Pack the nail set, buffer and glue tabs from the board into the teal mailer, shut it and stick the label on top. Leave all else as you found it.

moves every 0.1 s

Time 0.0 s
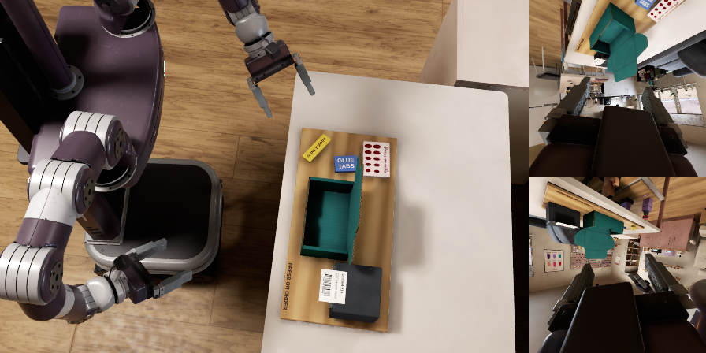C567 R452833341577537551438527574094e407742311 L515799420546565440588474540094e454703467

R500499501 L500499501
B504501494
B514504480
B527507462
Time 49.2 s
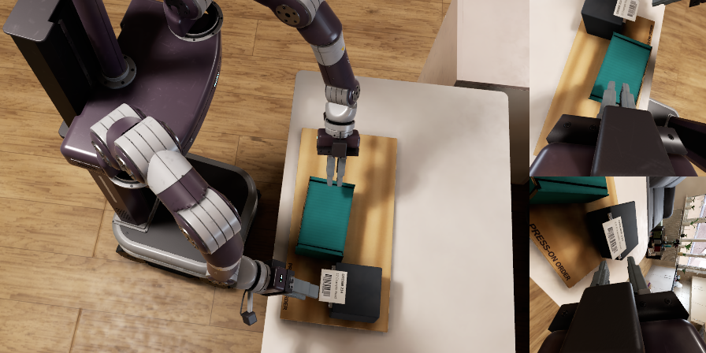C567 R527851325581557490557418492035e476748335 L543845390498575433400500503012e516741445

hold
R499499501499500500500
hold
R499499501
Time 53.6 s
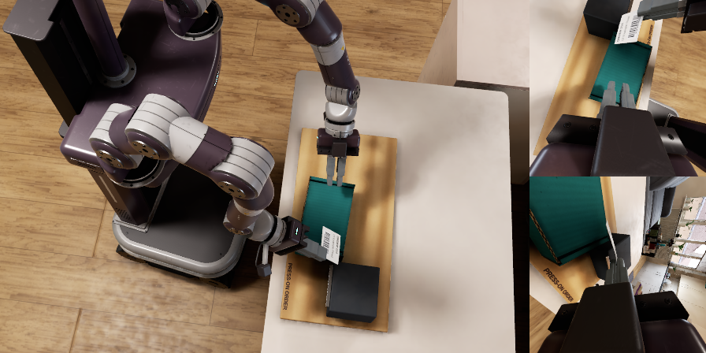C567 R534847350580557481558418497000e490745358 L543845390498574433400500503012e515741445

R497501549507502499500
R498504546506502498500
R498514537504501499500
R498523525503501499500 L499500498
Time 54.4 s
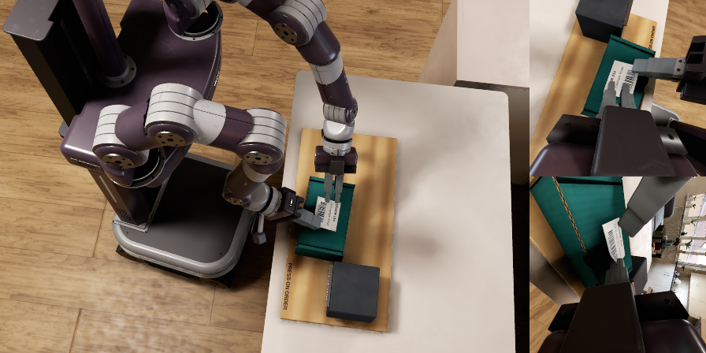C567 R533858370580557483556418488000e498756379 L541853381497575433400499504012e516748439

L496522486
L498515495
L499507500
R499500500
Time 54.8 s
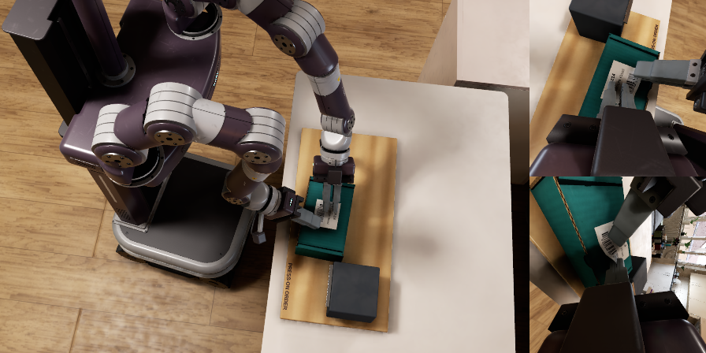C567 R533857370581557483555418488000e498756379 L541857378498574433400500503012e516754436

hold
hold
R499499500500500501512
hold
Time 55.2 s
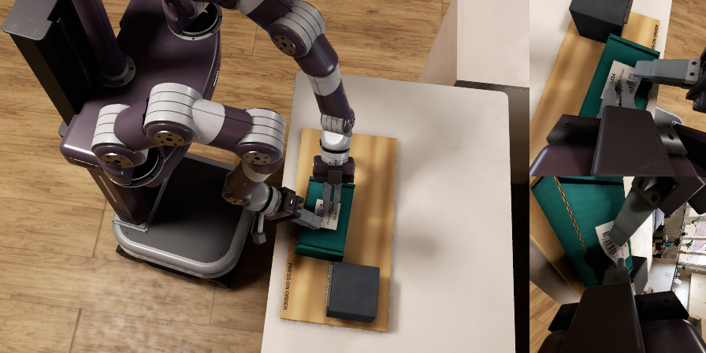C567 R533858370580557483556418488003e498756379 L541857378498574433400500503011e516754436

hold
hold
R497498500
R491491502
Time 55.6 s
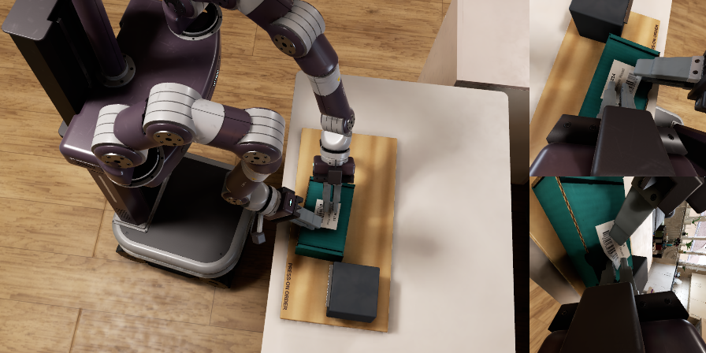C567 R532857370580558483556418488012e498756379 L541857378498574433400500503011e516754436

R482483501500500500528 L498504500
R476475490500500502500 L498499496
R473471478500500504500 L497494491
R472470472501500505500 L496495484
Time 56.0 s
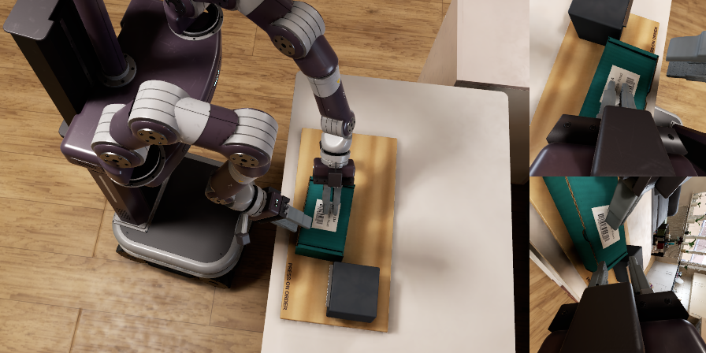C567 R522847364577561483560421488040e493746372 L541856376498574433400500503012e515753435

R471470470502500505500 L495500484
R474472473501500505500 L496505491
R479476477501500505500 L498505498
R488486487 L499503501
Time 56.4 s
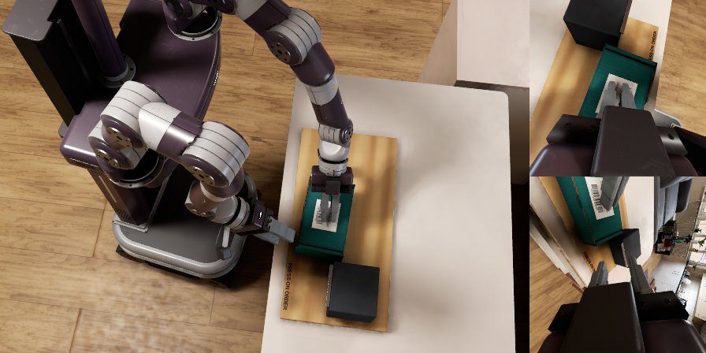C567 R511836353573567485565425486040e480730358 L539857372498574433400500503012e514754433

hold
R500499500
hold
L498498497
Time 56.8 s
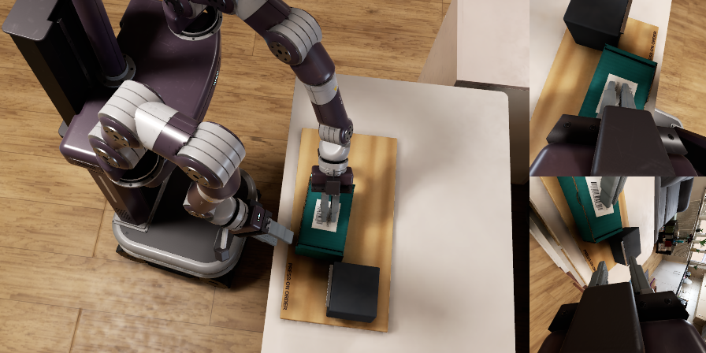C567 R511836353573567485565426486040e478729356 L539857372498574433400500503012e514755433

L497494491
L496496485
L496501485
L497504491
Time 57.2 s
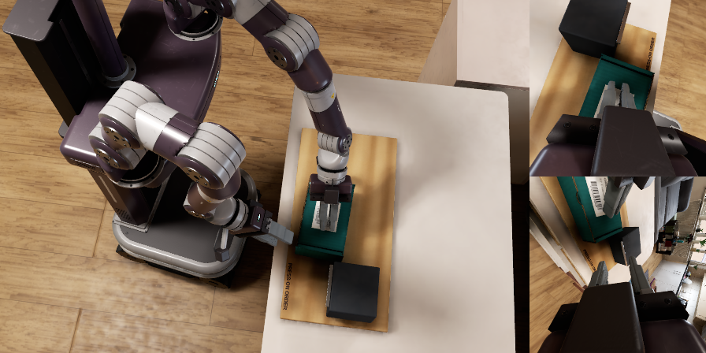C567 R511836353573567485565426486040e478729356 L538857366498574433400500503012e513755429

L498505498
hold
hold
R500500500
hold
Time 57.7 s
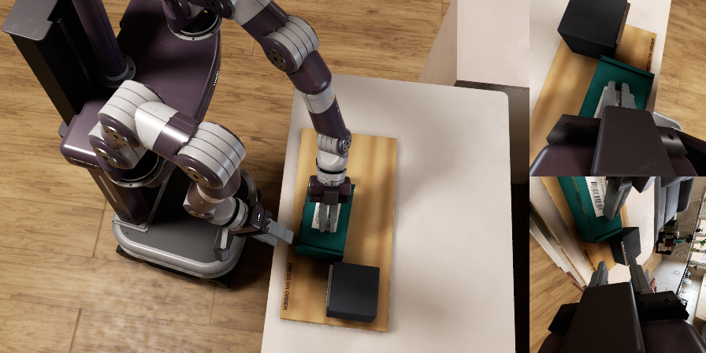C567 R511836353573567485565426486040e478729356 L538857365498574433400500503012e512756429

hold
hold
R500500500
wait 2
R500499501
hold
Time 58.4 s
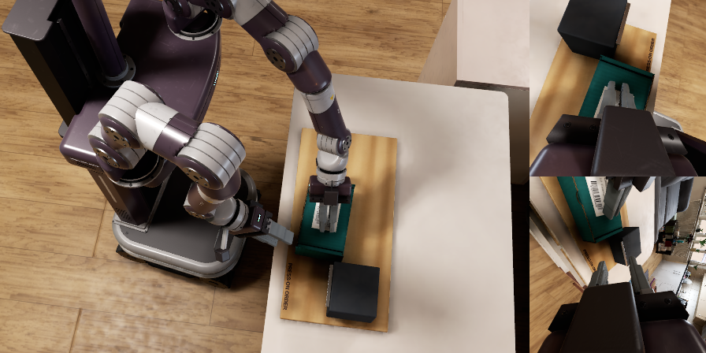C567 R511836353573567485565426486040e478729356 L538857365498574433400500503012e512756429

hold
L500491506
L501479511
L502468519
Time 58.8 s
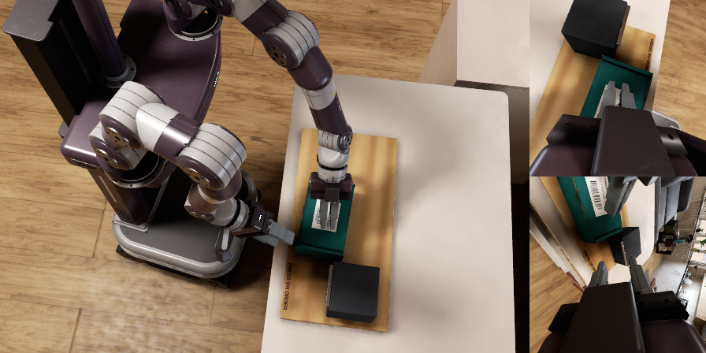C567 R512836353573567485565426486040e478729356 L539853367498574433400500503012e512752430

L500465528500500500528
L500466535
L500471539
L501473541
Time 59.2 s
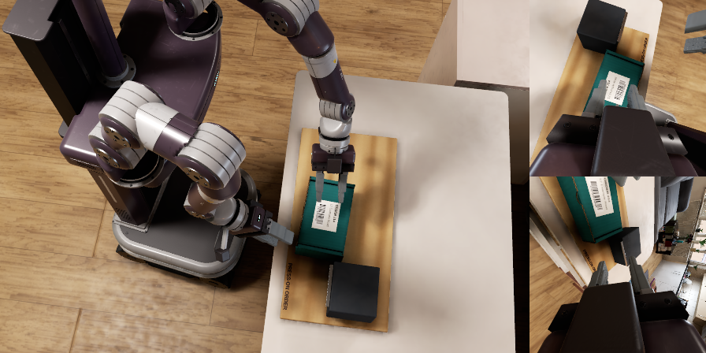C567 R511836353573567485565426486040e478729356 L539840381498574433400500503040e512737440

L500475541
L499477536
L499481530
L499489518
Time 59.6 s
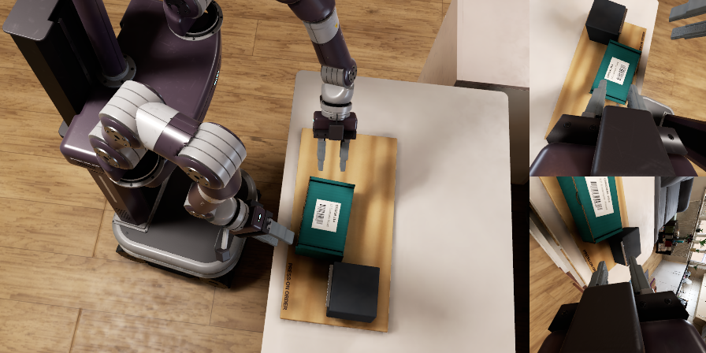C567 R512836353573567485565426486040e478729356 L540830396498574433400500503040e510727450

L499496507
hold
hold
hold
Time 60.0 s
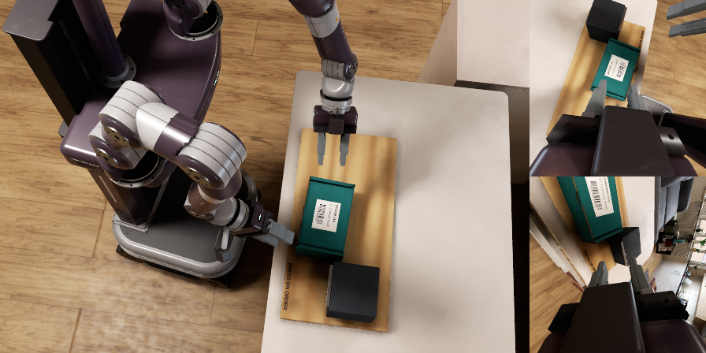C567 R512836353573567485565426486040e478729356 L540830397498574433400500503040e510727451

hold
hold
hold
hold
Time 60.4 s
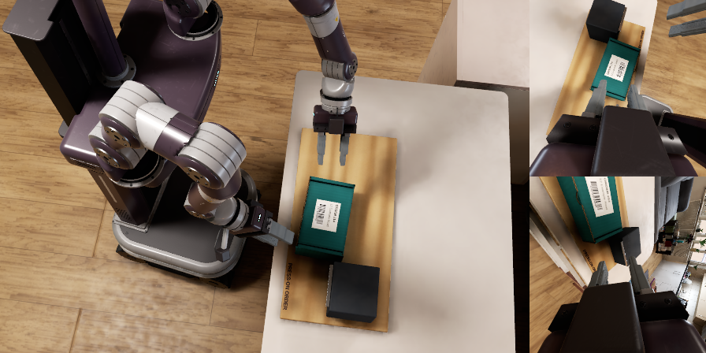C567 R512836353573567485565426486040e478729356 L539829397498574433400500503040e510727451

hold
hold
hold
hold
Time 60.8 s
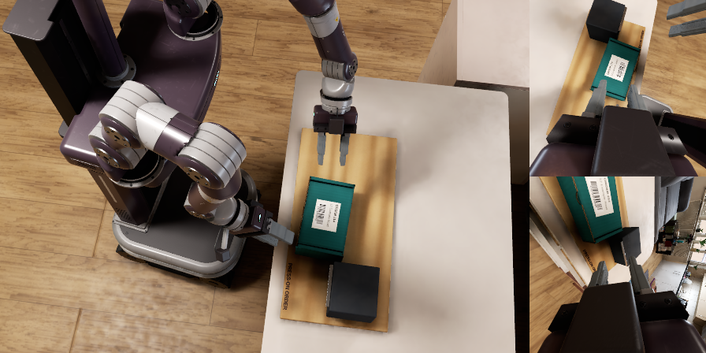C567 R512836353573567485565426486040e478729356 L540830397498574433400500503040e510727451

done
